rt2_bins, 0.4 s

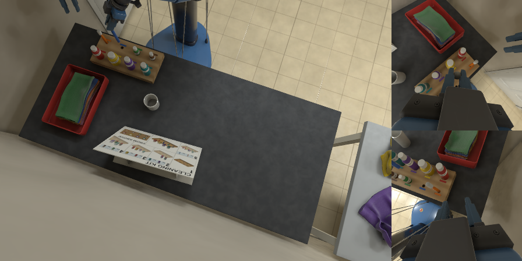R 377 -343 203, 48 32 -82, 56 -83 0, 40. L 413 -88 280, 41 -43 -81, -73 -68 0, 16. Base. Camera 826 516 1188, -16 -7 -98, -42 91 0

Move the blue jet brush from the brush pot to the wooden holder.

0 128 128 128 128 128 128 147 113 105 89 127 127 120 254 128 128 128
